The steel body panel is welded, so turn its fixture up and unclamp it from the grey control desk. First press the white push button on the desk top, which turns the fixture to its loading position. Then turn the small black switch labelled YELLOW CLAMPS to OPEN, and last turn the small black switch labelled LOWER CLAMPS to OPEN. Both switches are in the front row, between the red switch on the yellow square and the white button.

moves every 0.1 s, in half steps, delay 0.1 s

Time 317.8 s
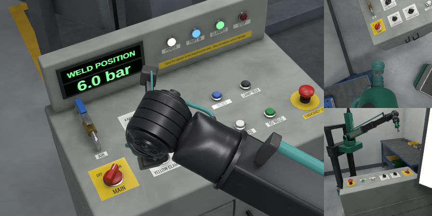C546 R481666391477585548595509530040e513635359

hold
R508508512498500507500
R523520532496498518500
R541532554494498527500
R554540566494500534500
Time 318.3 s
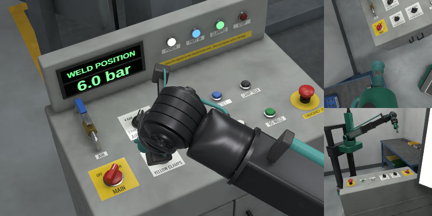C546 R484669396469583546594518530040e518637363

R556544572494502534500
R556546574495504529500
R558550578494508527500
R557548576495510523500
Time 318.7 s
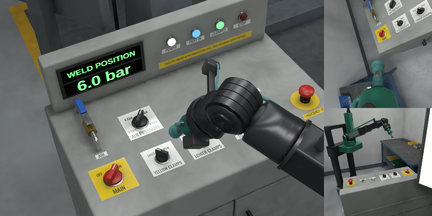C546 R497679412451576544587541527040e538649377

R557550576496512520500
R554548573497514516500
R556552574496516514500
R556552574496516514500
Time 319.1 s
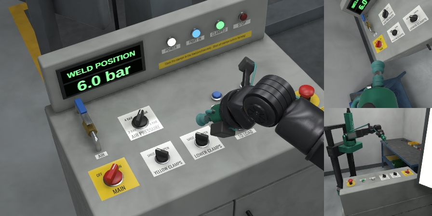C546 R509690429445569547582554517040e553662390

R554552573496516512500
R552554573495516510500
R552556573492516509500
R552558573492518509500
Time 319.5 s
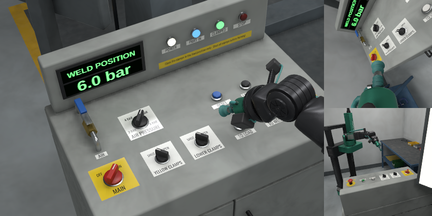C546 R521703446445566551578562505040e564673402

R549560572494518508500
R549562570494518506500
R547566571492518507500
R544568568492518509500
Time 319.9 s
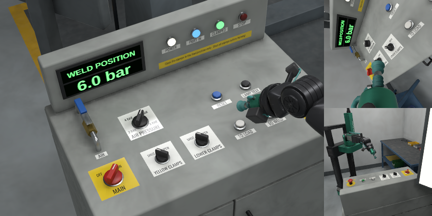C546 R532716462448566554574567490040e572685414

R538572563492518509500
R533580561492518509500
R520576548492514509500
R508560529494510506500
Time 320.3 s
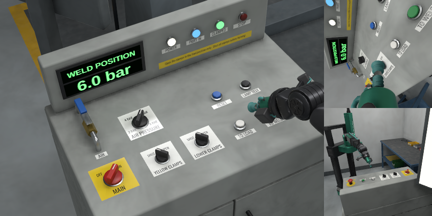C546 R540733476450565557567571477040e578699426

R500534513497506503500
R499516504
hold
hold
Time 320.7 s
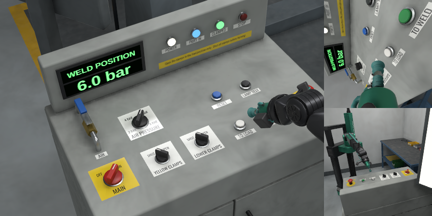C546 R541740478451565557564572473040e578707430

hold
hold
R484528514
R466554526
R466554530
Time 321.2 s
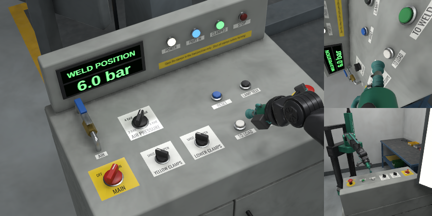C546 R538744480451565557564572473040e577709431

R475540525
R486528515
R494524506
R497518503
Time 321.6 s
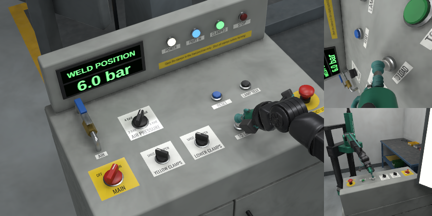C546 R534752485451565557564572473040e571717437

R498514501
R498510501
hold
hold
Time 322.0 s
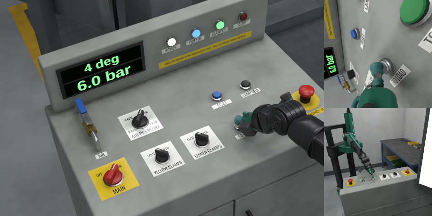C546 R533754485451565557564572473040e571720437

hold
hold
hold
hold
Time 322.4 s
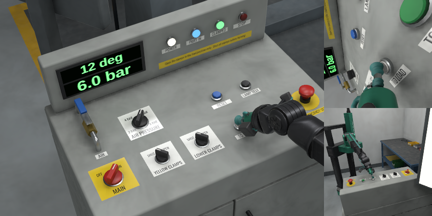C546 R533754485451565557564572473040e571720437

hold
hold
hold
hold
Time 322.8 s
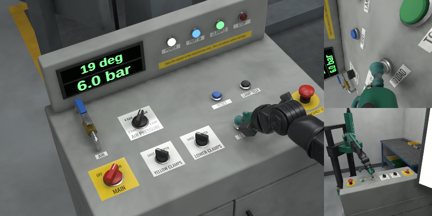C546 R533754485451565557564572473040e571720437

hold
hold
hold
hold
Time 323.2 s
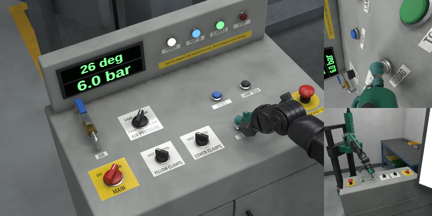C546 R533754485451565557564572473040e571720437

hold
hold
hold
hold
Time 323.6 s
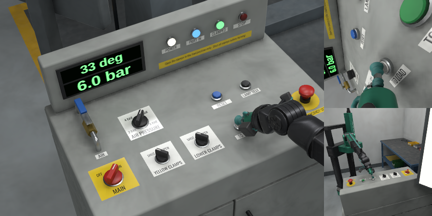C546 R533754485451565557564572473040e571720437

hold
hold
hold
hold
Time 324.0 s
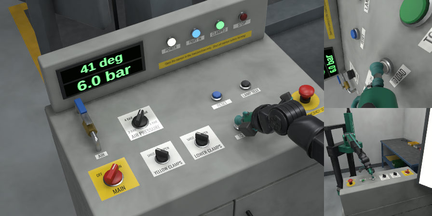C546 R533754485451565557564572473040e571720437

hold
hold
hold
hold
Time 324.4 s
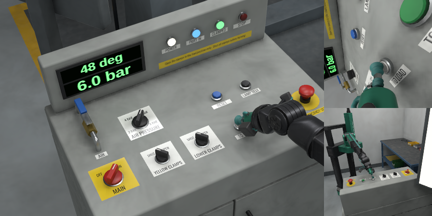C546 R533754485451565557564572473040e571720437

hold
hold
hold
hold
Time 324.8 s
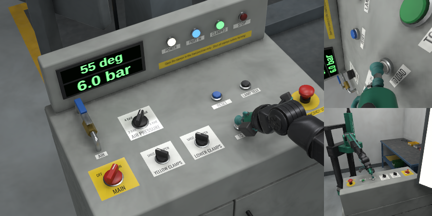C546 R533754485451565557564572473040e571720437

hold
hold
hold
hold
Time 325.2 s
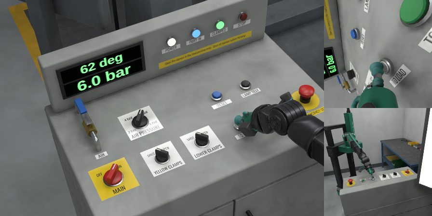C546 R533754485451565557564572473040e571720437

hold
hold
hold
hold
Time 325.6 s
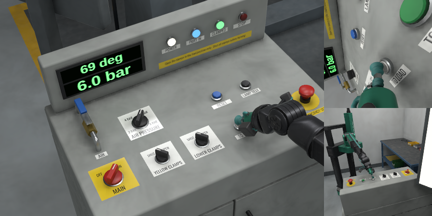C546 R533754485451565557564572473040e571720437

hold
hold
hold
hold
R501484497
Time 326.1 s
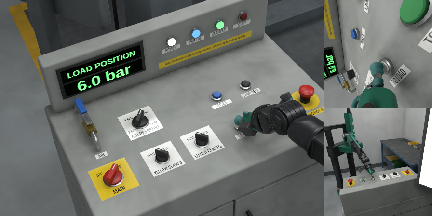C546 R533754485451565557564572473040e571720437

R499466490
R484458472500494500500
R466460454500490500500
R445472449501488502500
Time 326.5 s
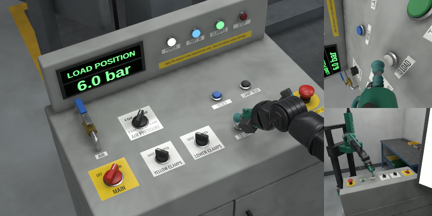C546 R532748482450566556565572474040e570714434

R427482444501484502500
R417494448500484500500
R414502451500486500500
R415508454501486502500
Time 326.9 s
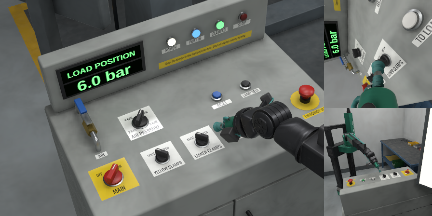C546 R517744470444565551567572482040e560711426

R417512458501484502500
R430512468501488502500
R449510481500492500500
R473506490
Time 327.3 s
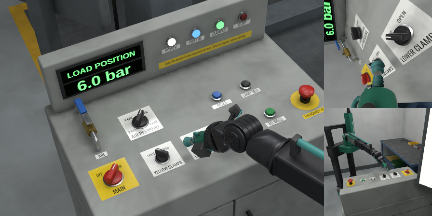C546 R501746462439565546568573488040e546713422

R492502496500498500500
hold
hold
R486514509
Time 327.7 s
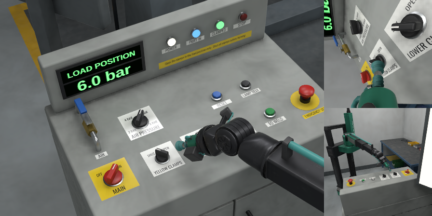C546 R496747460437565544568573490040e544714421

R474528517
R473526513
R480518503
R489508491
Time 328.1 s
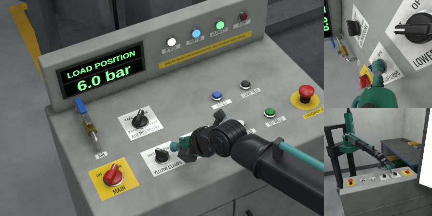C546 R492751462437564544568573490040e540718424

R496502487
R496502482
R496502482
R492500484
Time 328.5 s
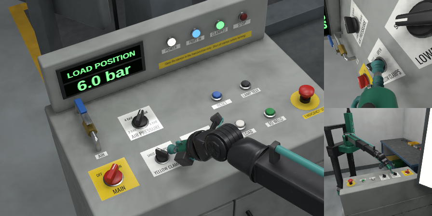C546 R490752460437564544568573490040e538719422

R489500487
R487500494
R489500497
R493500498
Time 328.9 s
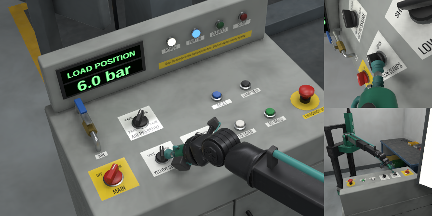C546 R488752458437565544568573490040e536719419

hold
hold
R498500501
R500498500
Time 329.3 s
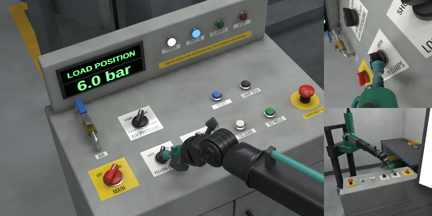C546 R487752457437564544568573490040e536719419

R515486501
R535476503
R554474511
R570476521
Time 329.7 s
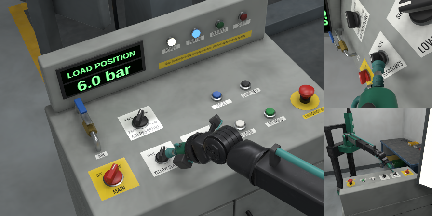C546 R491750458437564544568573490040e539716419

R575480528
R576486532
R573494535
R570500538
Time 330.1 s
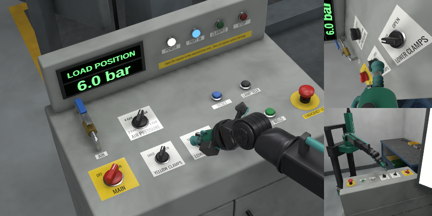C546 R507745463437564544568573490040e554712423

R559506537
R541514535499500498500
R510524530
R482530523
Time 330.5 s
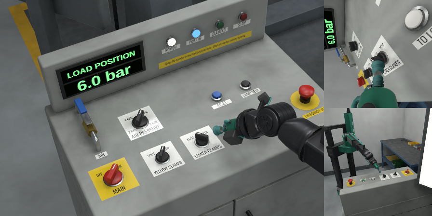C546 R520747471438565544568572490040e565713430

R475526513
R478518503
R489508491
R497502484
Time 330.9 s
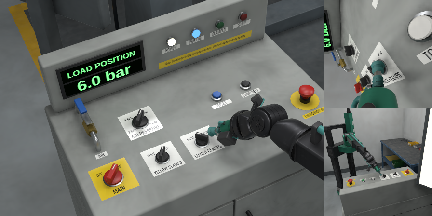C546 R515752474438565544569572490040e561718434

R497500480
R494500481
R490502482
R489500487
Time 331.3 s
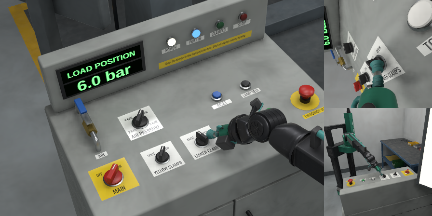C546 R515752471438565544569572490040e560718431

R489500493
R489500497
hold
hold
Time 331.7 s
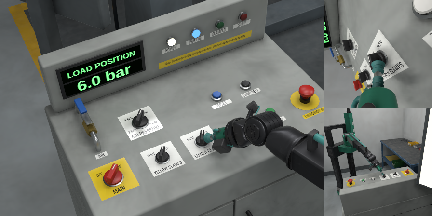C546 R512752469438565544569572490040e558718429

hold
R497500499
R499498498
R513486494
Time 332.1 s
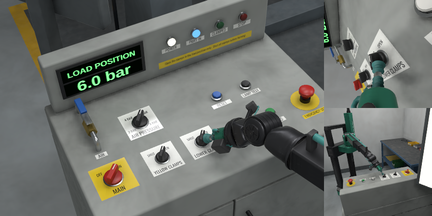C546 R512752469438565544569572490040e558718429

R527470487498502501500
R542450473497504499500
R551438462499504498500
R554434454499504498500
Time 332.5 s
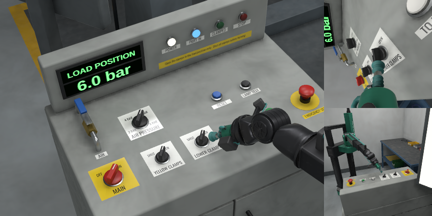C546 R517746466439566544569572488040e563712425

R551436451499506498500
R548434448499506498500
R546436447497504499500
R538448456497504499500
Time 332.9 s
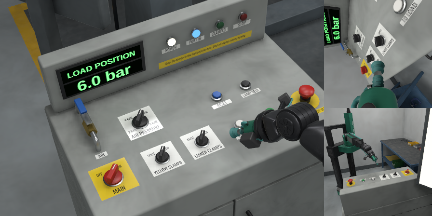C546 R529731455441567546569571485040e573699413

R527462468
R515480482499502498500
R504492494
hold
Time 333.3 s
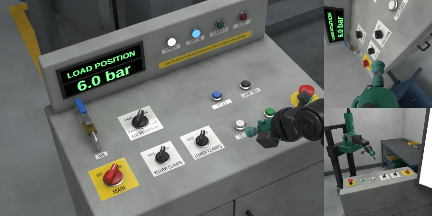C546 R535722447443568546569570483040e578691406

hold
hold
hold
hold
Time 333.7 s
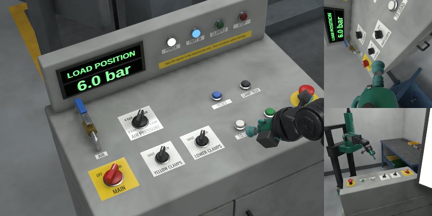C546 R535722447443568546570570483040e578691406

hold
hold
hold
hold
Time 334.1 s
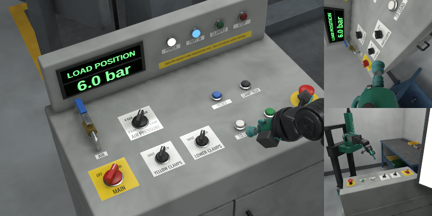C546 R535722447443568546570570483040e578691406

done
